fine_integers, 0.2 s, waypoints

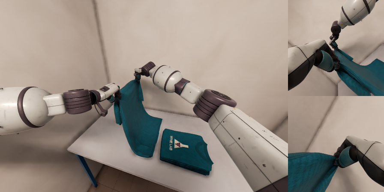R 998 159 462, 42 21 -88, 78 42 47, 0, tips 21 48 154, 30 63 155, 4 59 153. L 639 229 461, 62 0 -78, -74 34 -59, 0, tips 23 -48 154, 31 -67 156, 6 -61 153. Base. Head 6 29. Camera 136 9 763, 87 9 -48, 10 -99 0
99812,15949,46248,14487,24234,5955,0,2081,4824,15391,2968,6282,15496,380,5864,15338,63936,22885,46138,-14621,20828,-5111,0,2297,-4820,15383,3097,-6693,15617,588,-6062,15326,0,0,0,1012,4984

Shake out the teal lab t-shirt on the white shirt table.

100118,16987,45353,14423,24213,5994,0,2557,8580,13612,2849,3714,14328,663,4913,14792,64109,24010,45227,-14817,20824,-5098,0,2602,-8468,13692,2800,-3781,14264,678,-5205,14840,-12,2,0,1028,4961
